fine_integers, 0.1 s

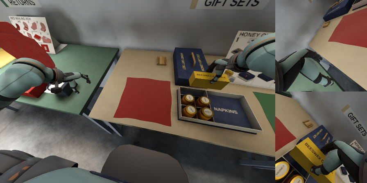R 533 -233 189, -2 -1 -100, 100 4 -2, 45, tips 13 10 104, 18 67 105, 3 68 105. L 390 380 144, 0 0 -100, -97 25 0, 63, tips 13 -1 105, 17 -78 106, 4 -77 105. Base. Camera 163 19 512, 56 16 -81, 22 -97 -4
53311,-23329,18876,-21748,-22536,318,4533,1307,960,10424,1796,6712,10540,317,6794,10524,38953,38040,14361,-19178,24853,24,6334,1278,-124,10463,1750,-7759,10571,357,-7677,10523,0,0,0

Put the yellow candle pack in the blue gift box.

54265,-22155,15751,-21919,-22440,242,3090,1406,2166,10315,1756,5785,10437,320,6513,10481,38909,38065,14358,-19170,24851,9,6365,1285,-134,10465,1745,-7754,10573,362,-7697,10525,11,21,0
